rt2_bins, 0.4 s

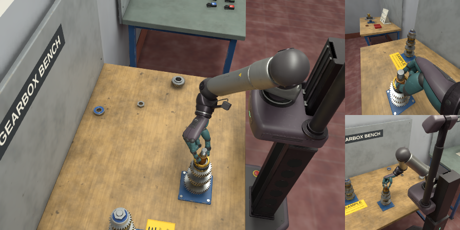R 315 275 229, -38 41 -83, 71 70 3, 14, tips 16 25 124, 16 64 125, 7 45 63, -10 43 56, -22 42 51. Base. Camera 389 967 1236, 4 -65 -76, -99 -14 6

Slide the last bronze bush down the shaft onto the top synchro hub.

0 140 114 155 128 128 128 185 128 111 130 127 146 130 128 128 130 128 127 130 128 127 130 128 128 128
